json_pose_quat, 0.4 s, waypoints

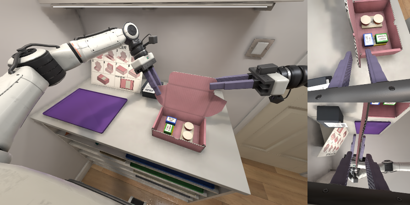R 535 -91 237, 3 95 -31, -99 6 11, 32. L 539 117 157, -13 -54 -83, -99 7 11, 32. Base. Head 17 43. Camera 149 25 451, 70 22 -68, 30 -95 0
{"right": {"position": [0.535, -0.091, 0.237], "rotation": [0.397, -0.529, 0.612, 0.433], "gripper": 0.032}, "left": {"position": [0.539, 0.117, 0.157], "rotation": [0.245, 0.665, -0.689, 0.153], "gripper": 0.032}, "base": [0.000, 0.000, 0.000], "head": [0.302, 0.750]}

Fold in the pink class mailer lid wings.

{"right": {"rotation": [0.398, -0.529, 0.612, 0.433], "gripper": 0.000}, "left": {"gripper": 0.000}, "head": [0.300, 0.750]}
